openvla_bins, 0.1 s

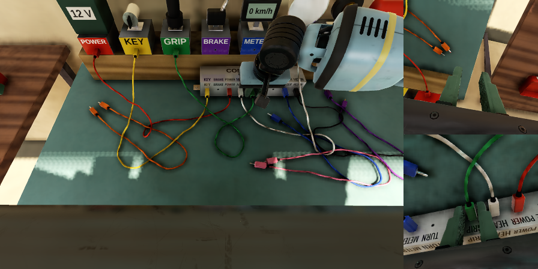R 150 -124 555, 0 21 98, -100 1 0, 20. L -401 -87 350, 1 20 98, -100 -1 1, 27. Base. Head 0 60. Camera 460, 0 -50 -87

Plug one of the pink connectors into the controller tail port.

128 127 120 128 128 128 47 128 128 128 128 128 128 63 128 128 128 128 128
